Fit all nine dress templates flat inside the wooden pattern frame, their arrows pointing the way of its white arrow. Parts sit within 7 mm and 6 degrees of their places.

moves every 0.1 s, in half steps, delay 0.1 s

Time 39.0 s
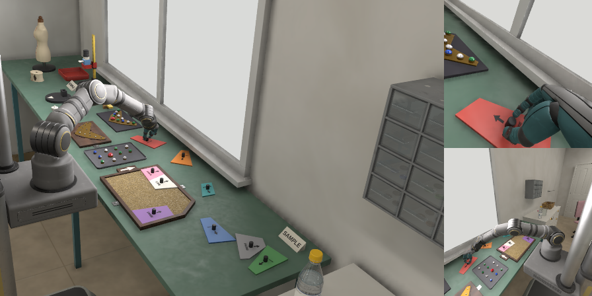C526 R437737753470593520556500583009t513524604i513555605m506537562e397656666

Rt500504500i501496500
R501496498t500504500i501496500
R501482498t499500500i499500500
R501464496500502500500t500504499i500496499
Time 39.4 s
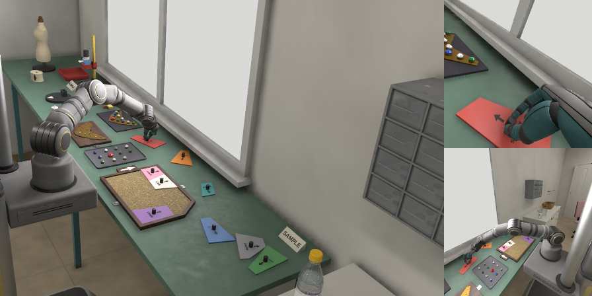C526 R437737753470593520556500583004t513527605i513551605m506537562e397656666

R499442485500510500500t501508497i501492497m500500497
R498430468500520500500t502510496i502490496
R494434439501538498500
R491448410499554497500t501510497i501490497m500500497
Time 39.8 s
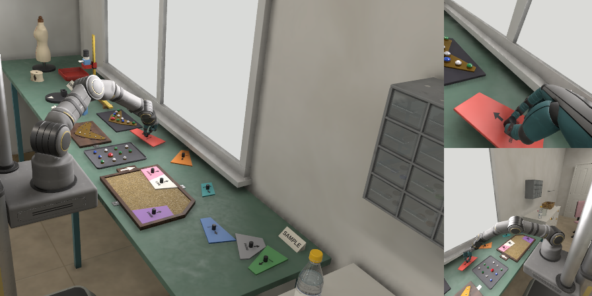C526 R437730751471593521559500581003t513528604i513550605m506537560e395650664

R485470378499572497500i501491497
R483486359496582499500m500500497
R485498368496576499500e408444460
R489504392496562499500m500500497
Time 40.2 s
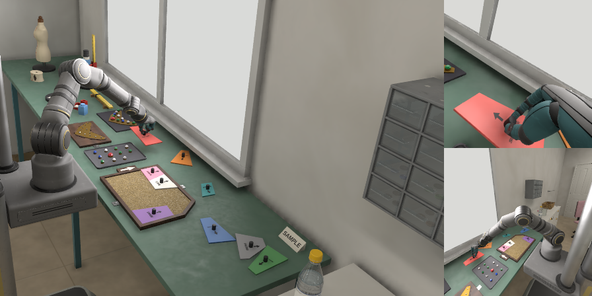C526 R436724736481593530583499556002t513528604i513550605m506537557e384634657

R495510416496548499500e355544515
R497500446498530499500e361564522
R498492474501516498500m500501498
hold
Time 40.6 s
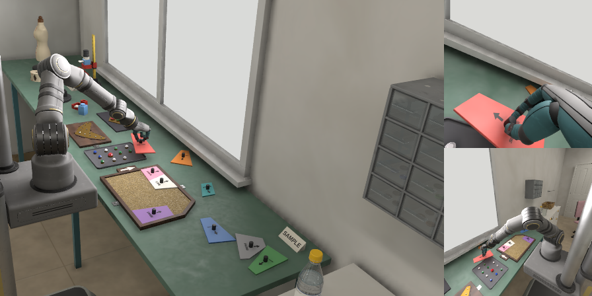C526 R434725721490594532596500529002t513528604i513550605m506537554e366635656

Rt501507498i501494498
Rt501508498i501493498
Rt501509498i501491498
Rt501510497i502490497
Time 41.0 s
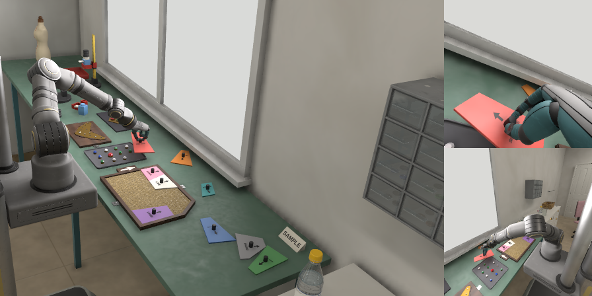C526 R434724720491594533596499527003t513528604i513550605m506538553e360639657

hold
R501498496t501510497i502489496
R496498480
R491498459500502500500
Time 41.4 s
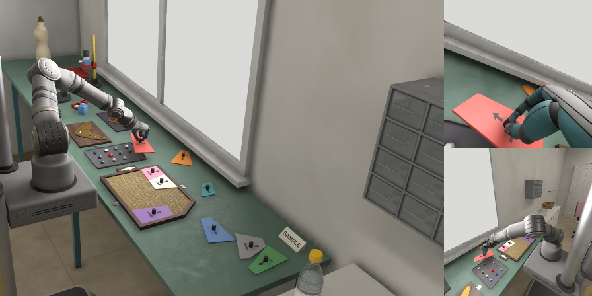C526 R434724720492594533596499527003t513528604i514550605m506538553e360639657

R484500431500504500500e478472471
R476500405498508499500
R469500377498518499500e451466447
R466500355496530499500t501509498i501491497e452456430
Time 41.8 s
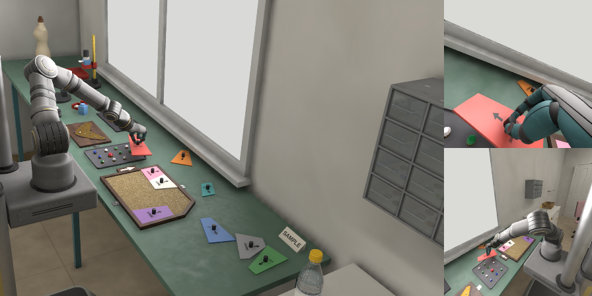C526 R432724711492594533597499525003t513528604i514550605m506538553e357635653

R467500340494548498500t501510497i501490496
R470502337490564499500t501511497
R480504351487582500500e556416418
R491502372485592501500e573434443
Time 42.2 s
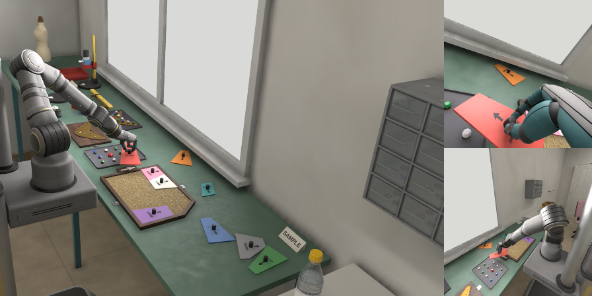C526 R427723688501595532600498504003t513528604i513549605m506538553e351626641

R501502399484598503500e567462479
R507500420486600504500
R510502442488594504500
R511506457490584505500
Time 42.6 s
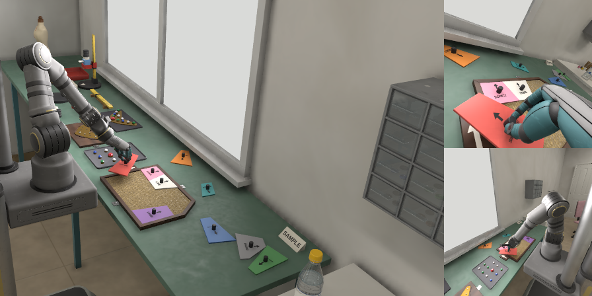C526 R427724670514597522589497455003t513528604i513550605m506538553e361618635

R510516470492570506500
R509526480494554506500t501509497i501491497
R506536487496536505500t502510497i502490497
R505538493497520503500t502511497
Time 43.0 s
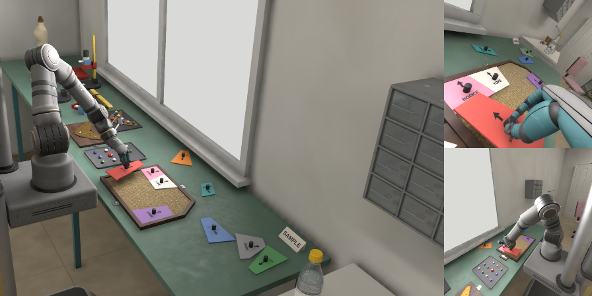C526 R428726664519598510563496423003t513528604i513550605m506538553e365622642

R504530495t501507498i501493498
Rt500504499i500495499m500499501
Rm500499502
hold
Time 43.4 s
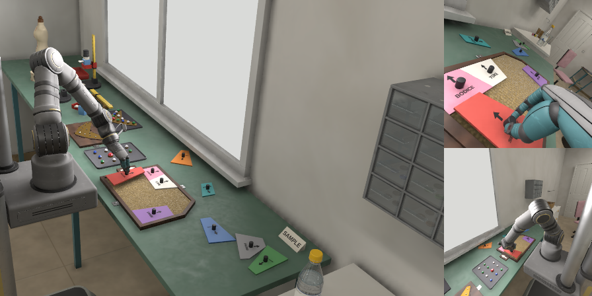C526 R429731663518598507556495417003t513528604i513550605m506538553e366626648

Rm500500502
hold
R502502501499500502500
R502504501497500503500
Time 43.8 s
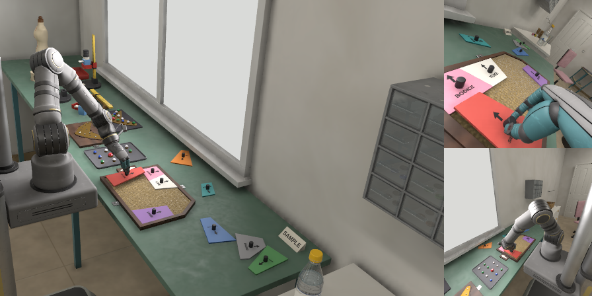C526 R429731663518598507556495417003t513528605i513550606m506537555e366626648

R502508501494500504500
R500512500
R500510500
R499506497
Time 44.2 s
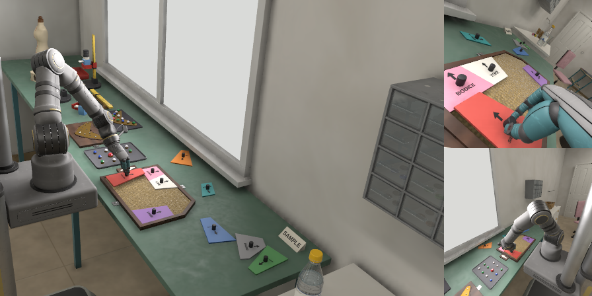C526 R429732663516599505556494418003t513528605i513550606m506537555e367627649

R498502499
R496500499
R496500499
R499502497499498504500
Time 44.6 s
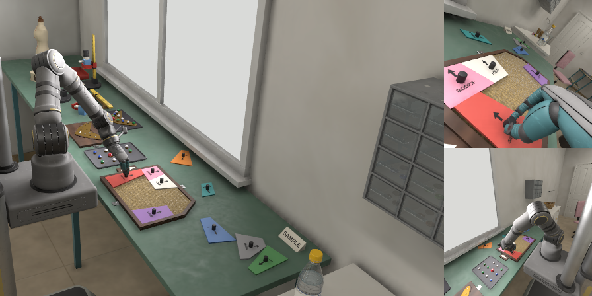C526 R428733663516599504556494418003t513528605i513550606m506537555e366627650

R500504500
R500504500499500504500
R499502502
R499502504499500502500
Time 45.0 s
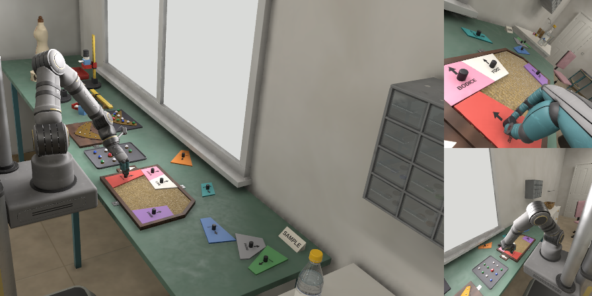C526 R428734663515599504557495418003t513528605i513550606m506537555e367628650

hold
R499500502
Rt500505498i501493497
Rt500506498i501492497
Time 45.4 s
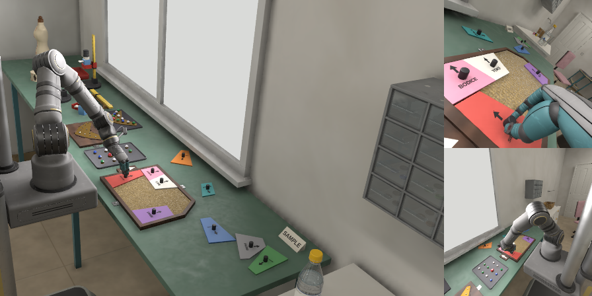C526 R428734663514599503557495418003t513528604i513551606m506537555e367628650

Rt500507498i502490497m500500499
Rt500508498i502490497m500500498
Rt500506499i501492498
R500500500t500501499i500498499m500500501
Rt500499500i500501500
Rt500498500i500501500
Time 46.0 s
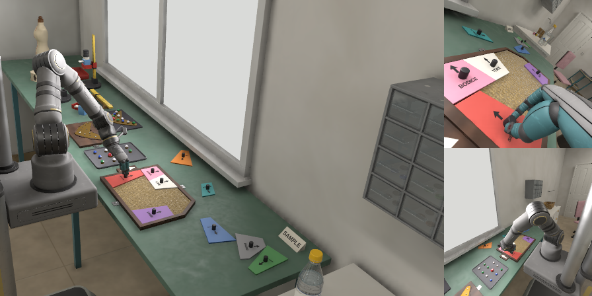C526 R427734663514599503557495418003t513529604i513551606m506537554e367628650

R502494501t500497500i500501500
R502474501t500497500i500502500
R507450505t500493500i500506499m500500501
R524432523503496499500t500492500i500509499m500500502
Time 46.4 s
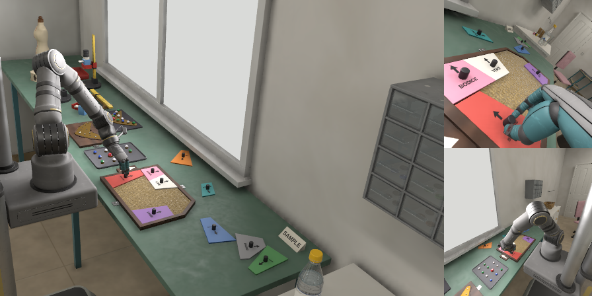C526 R427733664514599503557495418007t513526604i513554606m506537556e367627649

R548430546504490495500i500507499
R573446572507486492500i500503500m499500505
R591468591510482491500t500498500
R601486601512480489500m500499504
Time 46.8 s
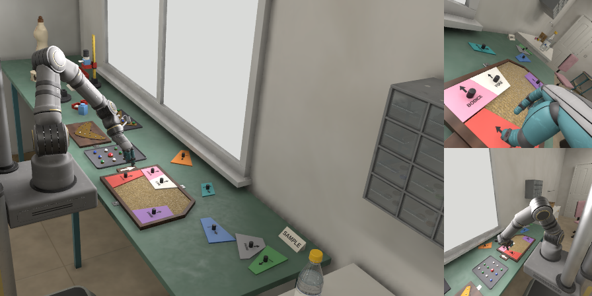C526 R433723669515599506560495420018t513519604i513561605m506537558e369624646

R605496606514478490500m500500502
R607500607514478490500m500500501
R607500607514478490500
R607500607514478490500
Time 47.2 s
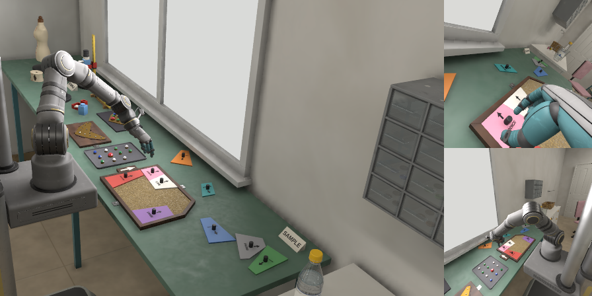C526 R449721686519597514568497427018t513518604i513561605m505537562e375630654

R606500609516476491500
R606500609516476491500
R603506606516476491500
R592526593515480493500
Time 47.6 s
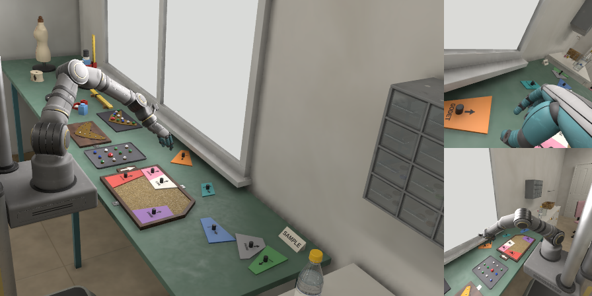C526 R466721704522595523576498436018t513518604i513561605m505537562e384639661

R577548577513484494500
R551566549
R527568526505494498500
R510550508
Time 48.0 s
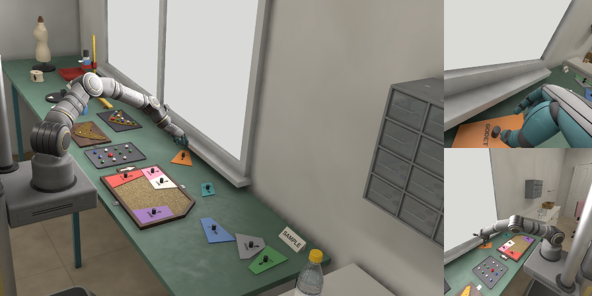C526 R479727717523592531582499443018t513518604i513561605m505537562e395652665

R502528501
hold
hold
hold
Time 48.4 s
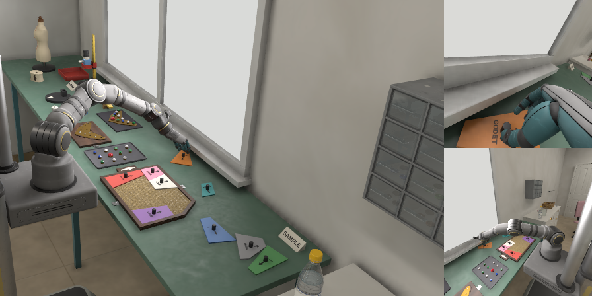C526 R480733719523592532583499444018t513518604i513561605m505537562e396656666

hold
R501508503t500504500i500496500
R502516505
R503522503t500504500
R504520501t500504500i500496500
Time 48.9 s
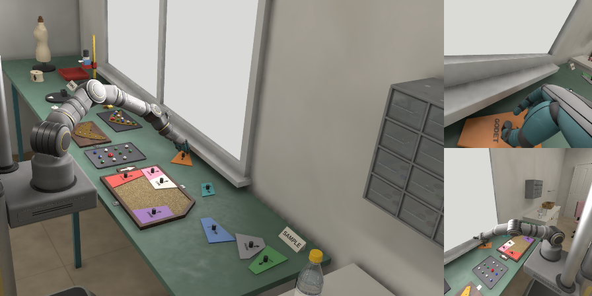C526 R480734719523592533583499444015t513520604i513558605m505537562e397657666

R503514499i500496500
Rt500504500i500496500
Ri500496500
Rt500503500i500496500
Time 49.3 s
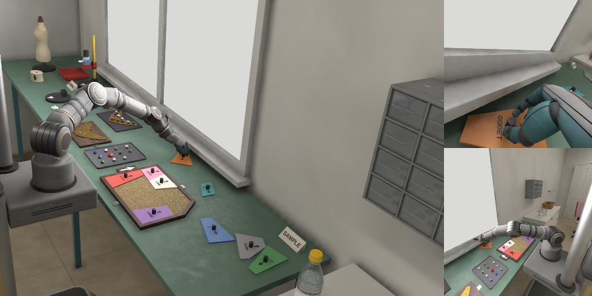C526 R480737720523592533583500444009t513524604i513554605m505537562e397660667

Rt500504500i500496500
Ri500495500
Rt499500500i500499500
Rt500504498i501495498
